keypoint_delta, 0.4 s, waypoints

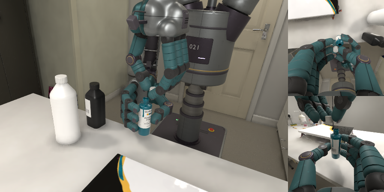R 21 329 549, -4 8 -100, -100 -1 4, 31, tips 0 -31 231, 37 28 234, 0 28 234, -37 29 234. L 39 212 536, 0 100 0, -84 0 55, 19, tips 0 24 231, 37 -21 234, 0 -24 234, -37 -21 233. Camera 1199, 2 42 91, 100 -6 0

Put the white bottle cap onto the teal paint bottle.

R500500500484499501514500499t500524490i500488496m500487495r500487495 L471513510525502484500499500t500496499i500501500m500505498r500500500
